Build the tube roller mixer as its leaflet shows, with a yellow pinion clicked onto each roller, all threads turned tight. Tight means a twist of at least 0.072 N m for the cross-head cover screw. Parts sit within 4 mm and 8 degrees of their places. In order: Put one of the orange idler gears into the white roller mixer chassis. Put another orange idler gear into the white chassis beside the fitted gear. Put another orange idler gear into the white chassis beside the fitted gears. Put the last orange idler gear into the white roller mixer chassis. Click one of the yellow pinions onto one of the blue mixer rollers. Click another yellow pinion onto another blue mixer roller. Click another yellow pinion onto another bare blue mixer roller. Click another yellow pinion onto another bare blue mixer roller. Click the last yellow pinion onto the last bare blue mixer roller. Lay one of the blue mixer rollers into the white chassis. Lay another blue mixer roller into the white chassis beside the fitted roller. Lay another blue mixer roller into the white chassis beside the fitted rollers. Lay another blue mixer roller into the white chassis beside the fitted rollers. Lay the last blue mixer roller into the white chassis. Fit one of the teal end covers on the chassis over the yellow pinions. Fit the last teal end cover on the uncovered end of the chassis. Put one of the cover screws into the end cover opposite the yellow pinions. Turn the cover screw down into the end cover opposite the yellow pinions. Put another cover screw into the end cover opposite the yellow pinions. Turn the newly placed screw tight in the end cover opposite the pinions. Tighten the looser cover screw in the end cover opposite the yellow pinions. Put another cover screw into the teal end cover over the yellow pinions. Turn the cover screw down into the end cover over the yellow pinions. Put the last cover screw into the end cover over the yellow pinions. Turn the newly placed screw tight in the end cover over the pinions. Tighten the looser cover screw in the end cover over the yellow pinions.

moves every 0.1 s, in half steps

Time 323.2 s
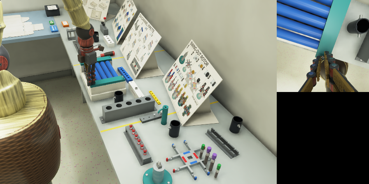C535 R441688538500600500569500428008e415527493

hold
hold
hold
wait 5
R499496498502550499500
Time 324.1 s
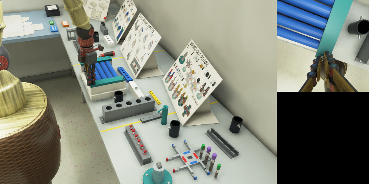C535 R441688538500600500570500429008e415527493

R496496501502598499500
R497496502500626500500
R498496504500628500500
R501496504500630500500
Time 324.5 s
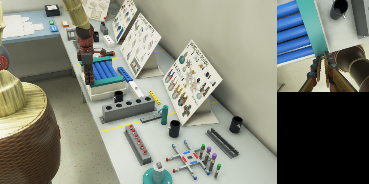C535 R441688539500600500514500401008e415527493

R501496504500630500500
R504496505500628500500
R505496504500628500500
R505496504502628499500
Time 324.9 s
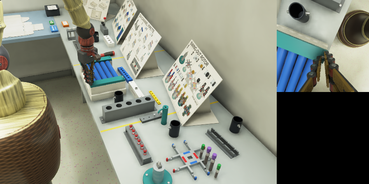C535 R441688540500600500424500435008e415528494

R507496502502628499500
R507496500502628499500
R509496498500628500500
R509496498500628500500
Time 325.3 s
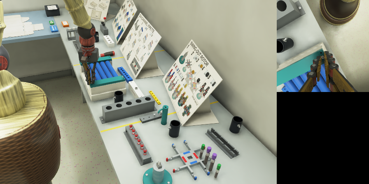C535 R442688540500600500401500517008e416528494

R509496496500630500500
R508496494502630499500
R507496492500628497500
R506496491499628498500
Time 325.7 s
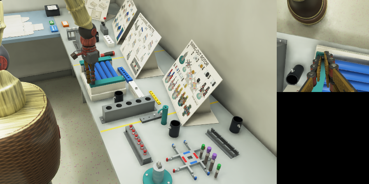C535 R443688540500600500451500587008e417528494

R504496492500628500500
R503496490502628499500
R500496490500628497500
R498496491499628498500
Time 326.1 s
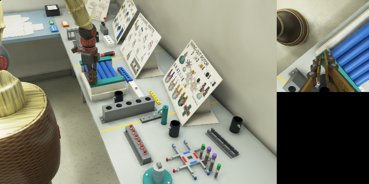C535 R444688539500600501525499597008e417527493

R497496492500628500500
R497496492500628500500
R495496494499628498505
R494496495499628498500
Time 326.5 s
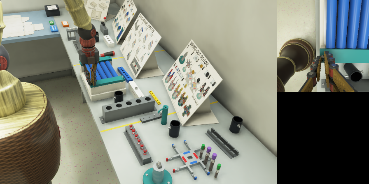C535 R443688537500600500595500532008e416527493

R495496496500620500500
R496496498502580499500
R499496498500526500500
R503496498500458500500
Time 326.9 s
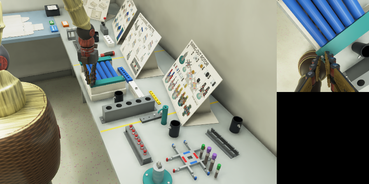C535 R442688537500600500597500477013e416527492

R503498498500406500500
R504498499500378500500
R504498499500370500500
R506498501500372500500
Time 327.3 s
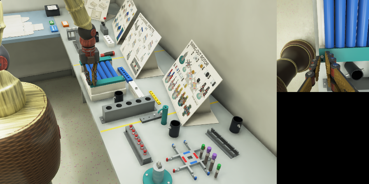C535 R443688538500600500588500548013e416527493

R504498502502372499500
R502498503500372500500
R500498503500372500500
R499498506500372500500
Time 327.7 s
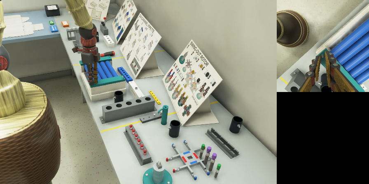C535 R444688539500600500519500598013e417528493

R498498504500372500500
R496498505500370500500
R495498504500372500500
R494498502500372500500
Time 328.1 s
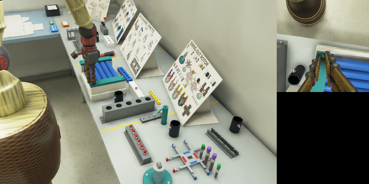C535 R444688540500600500437500577013e416528494

R493498500500372500500
R492498499500372500500
R490498497500372500500
R492498496500372500500
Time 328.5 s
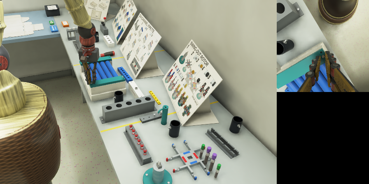C535 R442688541500600500400500501013e416528494

R491498494500372500500
R492498493500372500500
R492498493500372500500
R494498492500370500500
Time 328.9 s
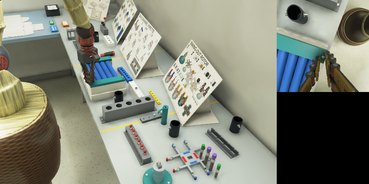C535 R441688540500600500436500423013e415527494

R496498491500370500500
R497498490500372500500
R500498490500372500487
R501498489500372500500
